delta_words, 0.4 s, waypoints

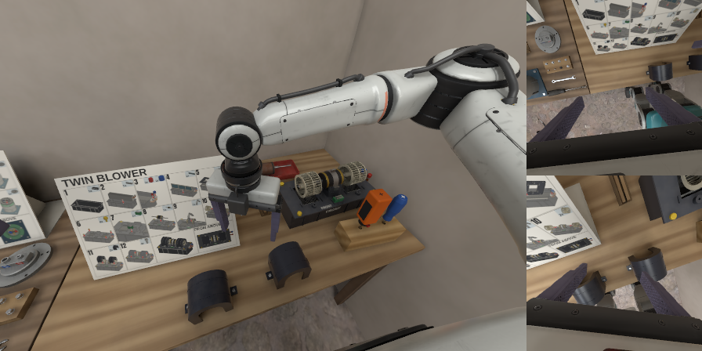R -35 383 230, 0 100 0, 98 0 -22, 111. L -375 175 88, 0 100 0, 97 0 25, 128. Base. Camera 563, 0 67 74, 100 0 0

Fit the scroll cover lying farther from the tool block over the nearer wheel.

R left 67 down 24 near 70 ccw 21 open 5 L right 0 tipaway 0 B500500500
